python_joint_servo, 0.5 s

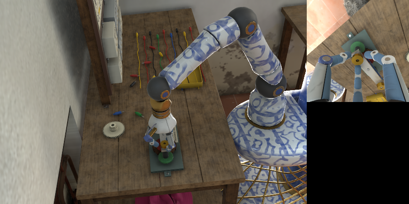R joints -9 21 10 96 -4 63 91, 500 133 112, 0 0 -100, 32 -95 0, 38, tips 0 -27 146, 24 13 146, -23 14 146. Torso joints 399. Base. Camera 605 931 1037, -8 -74 -67, -98 18 -8
arm.servo_j([-0.160, 0.375, 0.170, 1.678, -0.068, 1.097, 1.596])
arm.gripper.move(0.038)
arm.move_thumb(0.000, -0.027, 0.146)
arm.move_index(0.024, 0.013, 0.146)
arm.move_middle(-0.023, 0.014, 0.146)
torso.move(0.399)
base.move(0.000, 0.000, 0.000)

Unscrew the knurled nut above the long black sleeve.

arm.servo_j([-0.295, 0.368, -0.003, 1.679, 0.007, 1.094, 2.710])
arm.gripper.move(0.030)
arm.move_thumb(0.000, -0.023, 0.146)
arm.move_index(0.020, 0.011, 0.146)
arm.move_middle(-0.019, 0.012, 0.146)
